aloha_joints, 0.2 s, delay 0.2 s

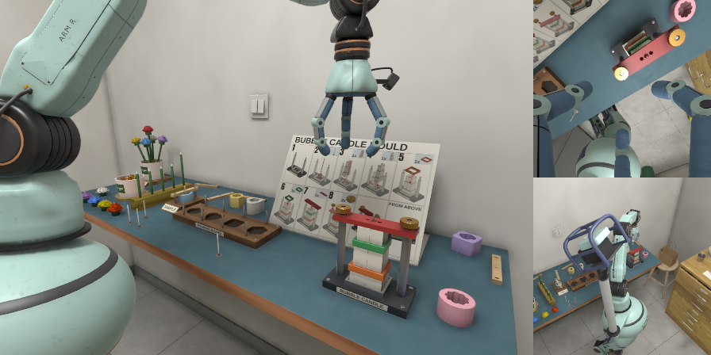R joints 81 29 80 8 70 100, 90 -546 1088, 0 0 -100, -100 7 0, 74, tips 0 -45 147, 39 22 147, -39 23 147. Torso joints 271. Base. Camera -466 -466 1174, 96 13 -26, 13 -99 -2
[1.416, 0.498, 1.395, 0.147, 1.228, 1.744, 0.52, 0.000, -0.045, 0.147, 0.039, 0.022, 0.147, -0.039, 0.023, 0.147, 0.271, 0.000, 0.000, 0.000]

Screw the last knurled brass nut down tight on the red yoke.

done
